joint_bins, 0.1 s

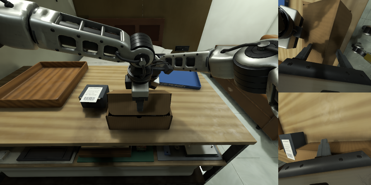R joints 97 5 -121 53 -53 44 33, 613 21 910, 24 41 -88, 8 -91 -40, 0. L joints 113 14 -110 98 -86 71 -6, 463 8 992, 29 1 -96, -96 -3 -29, 80. Torso joints 404. Base. Head 2 39. Camera 126 2 1289, 78 2 -62, 3 -100 0

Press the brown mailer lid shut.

128 128 128 128 128 128 128 0 129 128 126 132 120 126 135 176 128 128 128 128 128 128
